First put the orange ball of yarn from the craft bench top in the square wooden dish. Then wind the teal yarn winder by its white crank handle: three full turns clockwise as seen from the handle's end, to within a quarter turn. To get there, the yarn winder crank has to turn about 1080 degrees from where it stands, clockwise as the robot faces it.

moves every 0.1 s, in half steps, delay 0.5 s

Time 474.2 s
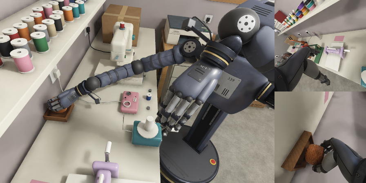C543 R410667396418550527469500405063t515503624i521582626m504581625r487576622l473577609e513645462 L532577319500600500575500566096t515512623i521394624m504394625r487393622l472396602e619561305

Rt500499500i500501500m500501500r500501500l500501500
Rt500498500i500502500m500503500r500503500l500503500
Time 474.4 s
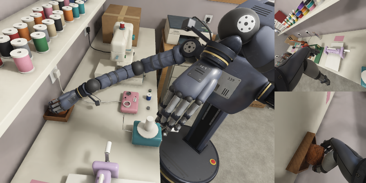C543 R410672396418550527469500405063t515503624i521582626m504581625r487576622l473577609e514647461 L532577319500600500575500566096t515512623i521394624m504394625r487393622l472396602e619561305

Rt500497500i500504500m500504500r500504500l500504500
Rt500496500i500505500m500505500r500506500l500506500
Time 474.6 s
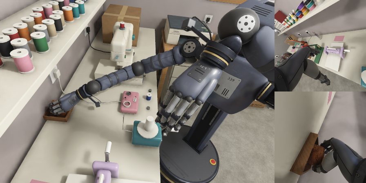C543 R411673396418550527469500405064t515503624i521582626m504581625r487576622l473577609e515647461 L532577319500600500575500566096t515512623i521394624m504394625r487393622l472396602e619561305

Rt500490500i500514500m500516500r500520500l500515497
Rt500485497i500520498m500523499r500523500l499523492
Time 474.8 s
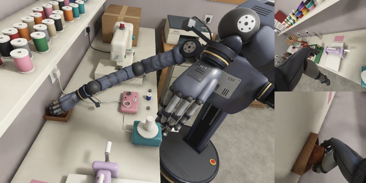C543 R411673396418550527469499405065t515502624i521583626m504581626r487576622l473577609e515647461 L532577319500600500575500566096t515512623i521394624m504394625r487393622l472396602e619561305

Rt500484494i500520495m500521497r501520497l501518493
Rt500490495m500513496r500516496l500512494
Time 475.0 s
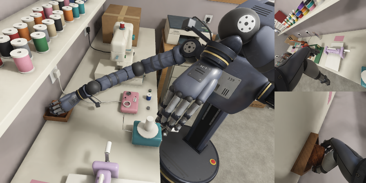C543 R411673396418550527469499405068t515501624i521584626m504583626r487578622l473579610e515647461 L532577319500600500575500566096t515512623i521394624m504394625r487393622l472396602e619561305

Rt500497498i500506497l500508495
hold
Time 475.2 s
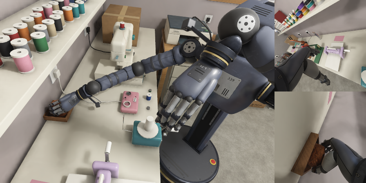C543 R411674396418550527469500405075t515498624i521588626m504587626r487582622l473583609e515647461 L532577319500600500575500566096t515512623i521394624m504394625r487393622l472396602e619561305

Rt499501501
hold
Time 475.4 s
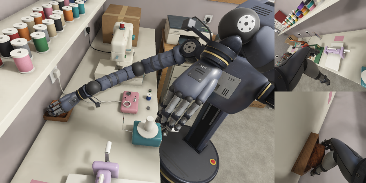C543 R411674396418550527469500405096t515485621i521606624m504606625r488603621l472602603e515647461 L532577319500600500575500566096t515512623i521394624m504394625r487393622l472396602e619561305

Rt501500500
Rt501500500
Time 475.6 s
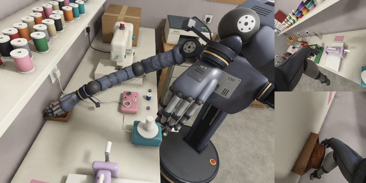C543 R411674396418550527469500405096t515481619i521610621m504611623r488610619l473606601e515647461 L532577319500600500575500566096t515512623i521394624m504394625r487393622l472396602e619561305

hold
hold
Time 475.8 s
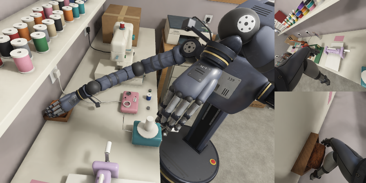C543 R411673396418550527469500405096t515482620i521612621m504612622r487613618l472610598e515647461 L532577319500600500575500566096t515512623i521394624m504394625r487393622l472396602e619561305

hold
Li499500500m500508500r500502501
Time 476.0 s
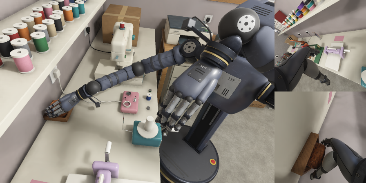C543 R411673396418550527469500405096t514482620i521612621m504612622r487613618l472610598e515647461 L532577319500600500575500566096t515512623i521394624m504394625r487393622l472396602e619561305

Li497500500m500530494r500525500l501510505
Li495500500m501552474r501555484l504540505
Lm502550454r502558458l507562483
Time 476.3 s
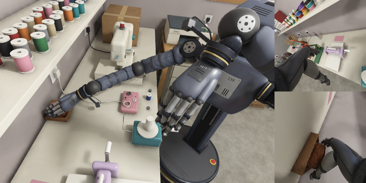C543 R411673396418550527469500405096t515482620i521612621m504612622r487613618l472610598e515647461 L532577319500600500575500566096t515512623i521394624m504394625r487393622l472396602e619561305

Li497500500m502528458r502536447l506550456
Lr501511464l503522457
Lr501501486l500501478
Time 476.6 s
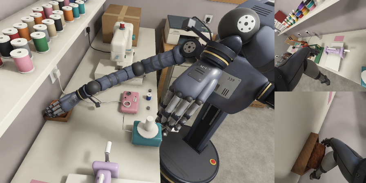C543 R411673396418550527469500405096t515482620i521612621m504612622r487613618l472610598e515647461 L532577319500600500575500566096t515512623i520394624m504400625r488395622l472396602e619561305

Lr500499497l500499494
R500496500 L503504503t500495501i500509501r500500498l500499496
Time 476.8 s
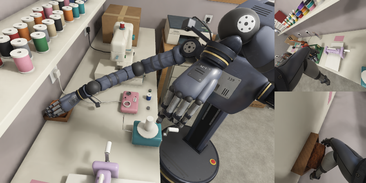C543 R411673396418550527469500405096t515482620i521612621m504612622r487613618l472610598e515647461 L532577319500600500575500566079t515512623i517395624m505440608r488438613l475425609e619561305

R501480498 L511524512503494499500t500488501i500516500
R501460498 L522546522508488496500t500486501i500515496
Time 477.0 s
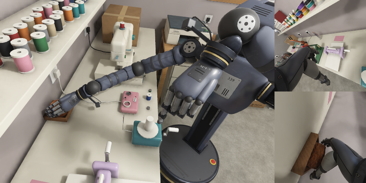C543 R411673396418550527469500405096t515482620i521612621m504612622r487613618l472610598e515647461 L532577319500600500575500566071t515512623i516395624m506456578r490460574l479462575e619561305

R506444496 L531568532510484495500t500489498i500514487
R510434491 L538580538513482494500t500490492i501512484
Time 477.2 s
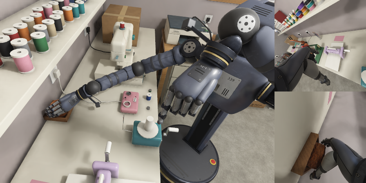C543 R411673396418550527469500405096t515482620i521612621m504612622r487613618l472610598e515647461 L532577319500600500575500566071t515512623i515395624m506456575r490460568l478461563e619561305

R517424481 L542588544513480494500t500487483i501510488e507528479
R524420474 L543592547513478494500i501510495e506526483
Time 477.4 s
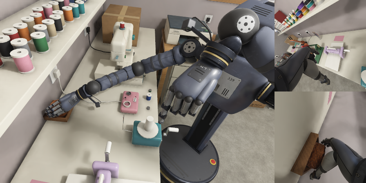C543 R411672396418550527469500405096t515482620i521612621m504612622r487613618l472610598e514647461 L533579320500600501574499567060t515506624i515405625m506456575r490460566l478461560e619562304

R530420468 L543592549515480493500t500489490i501510499e503526486
R531424466 L543592547515480493500t501490497i501512500e505514491
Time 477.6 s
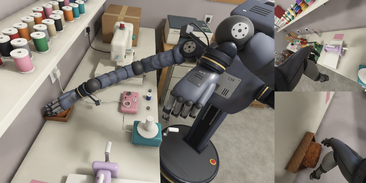C543 R411668396418550527469499405096t515482620i521612621m504612622r487613618l472610598e514646461 L536583323502600503571496570049t515499624i515413622m506456575r490460566l478461560e619563304

R528434467 L541592546515478493500t502490499i502512500e503512492
R524448472 L543592547513478494500t502491500i501505500
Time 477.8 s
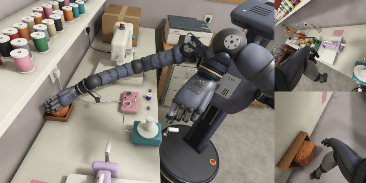C543 R412661395418550527469500405096t515482620i521612621m504612622r487613618l472610598e513644462 L540592327503600508566492575037t516492619i516422610m506456575r490460566l478461560e620567301

R517464481 L543592547513478494500t501494500i501505500
R510478489 L541594546513478492500t500493500i500503500
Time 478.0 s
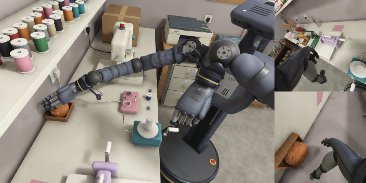C543 R415652392418550527469500405096t515482620i521612621m504612622r487613618l472610598e512642461 L545602332504599513560487579027t516485608i517428608m506456575r490460566l478461560e621569299

R506490496 L541594546515480493500t500492499
L543592547515480493500t500500498i500504498m500500499l501500499e485544495
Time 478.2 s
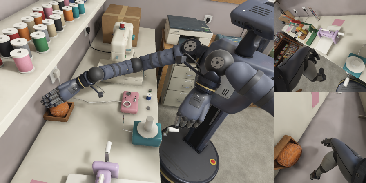C543 R418644388418550527469500405096t515482620i521612621m504612622r487613618l472610598e510640460 L549612337506598519553481583017t516478607i518435608m506456575r490460566l478461560e621571298

L543592547515478494500t501495496i502510495m500500497r500499498l501500498e484546497
L543592547513478494500t500499500i500500501m499500500r500500501l501500500e482550498
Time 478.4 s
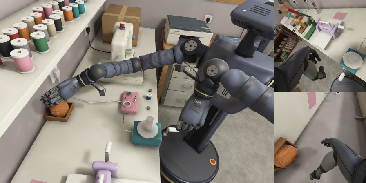C543 R420639385418550527469500405096t515482620i521612621m504612622r487613618l472610598e509638457 L554622343506597524546476586009t518472607i518439608m507456575r490460566l478461560e621574297

L543592547513478494500m500500501r500500501l500500501e481556500
L541592546513480494500t500501501i499497501r500500501l500500501e480560504
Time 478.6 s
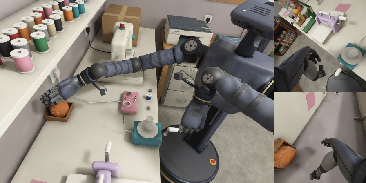C543 R421637384418550527469500405096t515482620i521612621m504612622r487613618l472610598e509638456 L558632348507595529538471588004t518468607i519442608m507456575r490460566l478461560e619578296

L534586543513482494500t500499501i500498500e482574504
L522576539513482494500
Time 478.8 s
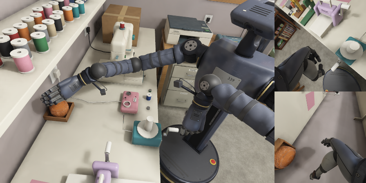C543 R421637384418550527469500405096t515482620i521612621m504612622r487613618l472610598e509638456 L564644354506593536528464589000t518466605i519446606m507457573r490460565l479461559e617586295

L500560530510486495500
L478540522505490498500
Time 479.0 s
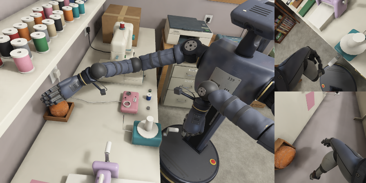C543 R421637384418550527469500405096t515482620i521612621m504612622r487613618l472610598e509638456 L569654359505591541520459589000t518464605i519445608m506457574r490460566l479461560e615591295

L462520512503496499500
L460506505
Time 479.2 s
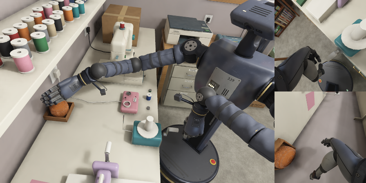C543 R421637384418550527469500405096t515482620i521612621m504612622r487613618l472610598e509638456 L572662363505590544515456589000t518465606i519444607m507457574r490460566l479461560e614595296

R500500500 L470500502
L483500500
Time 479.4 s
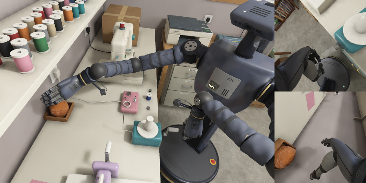C543 R421637384418550527469500405096t515482620i521612621m504612622r487613618l472610598e509638456 L573671368503587549507451587000t518463606i519443607m507456574r490460566l479461560e611605297

L492498499
hold
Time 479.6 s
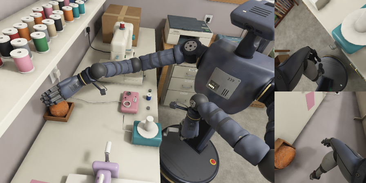C543 R421637384418550527469500405096t515482620i521612621m504612622r487613618l472610598e509638456 L571673369503587550505450587000t518463606i519443607m507456574r490460566l479461560e610607298

hold
L501502504
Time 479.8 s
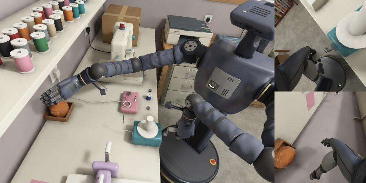C543 R421637384418550527469500405096t515482620i521612621m504612622r487613618l472610598e509638456 L566673370503587550505450586000t518463606i519443607m507456574r490460566l479461560e607607300

L502510532500498500500t500495500i500504501
L501522558
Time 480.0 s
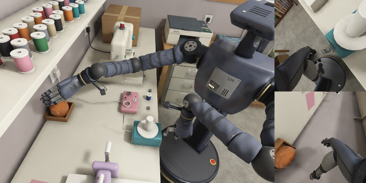C543 R421637384418550527469500405096t515482620i521612621m504612622r487613618l472610598e509638456 L565673370503587550505450586000t518463606i519443607m507456574r490460566l479461560e606608300

L501544558i500505500
L503564541t500499499i500502499
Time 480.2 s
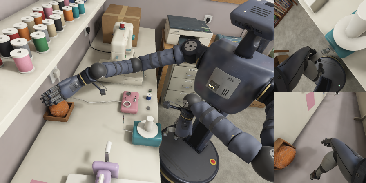C543 R421637384418550527469500405096t515482620i521612621m504612622r487613618l472610598e509638456 L565673370503587550505450586000t518463606i519443607m507456574r490460566l479461560e606607300

L502574513t501492495i502509494m500500498r500500498l500500498
L500574487t500496497i501505497m500500497r500500497l501500497e508534501
